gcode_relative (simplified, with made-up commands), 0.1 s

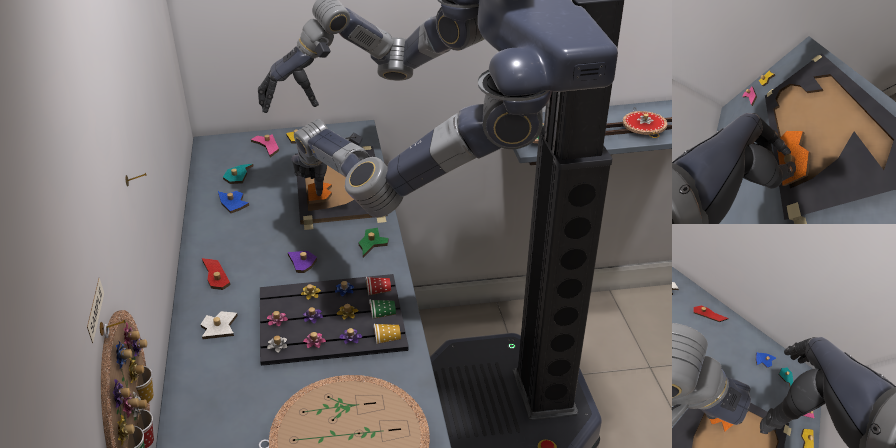R 488 -251 1062, 0 0 -100, 100 0 0, 96, tips 15 -12 123, 21 106 124, 4 106 125, -13 107 122, -28 104 102. L 440 -227 837, 0 1 -100, -11 99 1, 4, tips 15 -31 124, 16 -56 126, 7 -44 65, -10 -42 58, -22 -41 52. Base. Camera 457 1503 1992, -3 -80 -59, -99 8 -6

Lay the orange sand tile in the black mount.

T2 G91 G1 X-0.2 Y0.8 Z-1.3 A0.0 B0.0 C0.0 S0.3
